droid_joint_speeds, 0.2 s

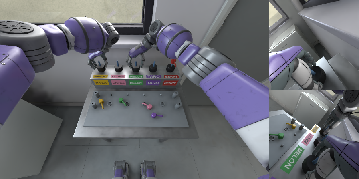R joints 98 7 -62 35 95 -77 -73, 619 -8 146, 0 0 -100, -5 100 0, 50, tips 15 14 125, 21 79 125, 4 80 125, -12 80 122. L joints 113 18 -108 57 69 -96 128, 625 216 145, 0 0 -100, -5 -100 0, 49, tips 15 -14 124, 21 -79 125, 4 -79 125, -13 -80 122. Torso joints 434. Base. Head 0 55. Camera 158 0 546, 57 0 -82, 0 -100 0

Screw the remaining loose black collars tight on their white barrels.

[-0.26, 0.64, -0.22, 1.49, -0.59, 0.89, 2.14, 0.57, 0.000, 0.010, 0.000, 0.000, -0.004, 0.000, 0.000, -0.010, 0.000, 0.000, -0.010, 0.000, 0.26, 0.50, -0.32, 1.07, -0.33, 0.69, -0.65, 0.68, 0.000, -0.010, 0.000, 0.000, 0.010, 0.000, 0.000, 0.010, 0.000, 0.000, 0.010, 0.000, 0.000, 0.000, 0.000, 0.00, 0.00, 0.00]
